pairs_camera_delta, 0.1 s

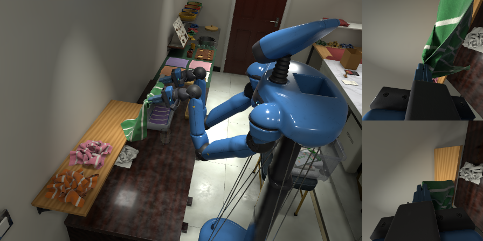R -110 -227 1568, -95 14 27, 28 77 57, 2. L -150 -102 1374, -95 15 29, 28 82 50, 3. Base. Camera 1247, 7 -82 -57

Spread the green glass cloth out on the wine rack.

R: position x=+9 y=+0 z=-9 rotation rx=+0.3 ry=-0.2 rz=+0.4 grip=+3 | L: position x=+9 y=+1 z=-8 rotation rx=+0.3 ry=-0.2 rz=+0.4 grip=-3 | base forward=-29 left=+17 turn_left=+0.0
